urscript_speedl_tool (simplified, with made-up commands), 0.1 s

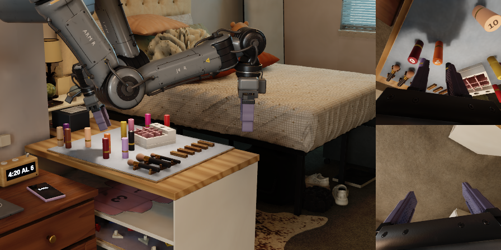R 155 382 1425, 0 100 0, 5 0 100, 94. L -298 546 1971, 33 94 -4, 14 0 99, 37. Base. Camera 1460, 0 27 96, 100 0 0

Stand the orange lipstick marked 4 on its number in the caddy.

right: speedl(in_tool([0.000, 0.000, 0.000, 0.00, 0.00, 0.00]), a=5)
right: rq_move(0)
left: speedl(in_tool([0.006, -0.004, 0.000, 0.00, 0.00, 0.00]), a=5)
left: rq_move(155)
set_base([0.000, 0.000, 0.00])
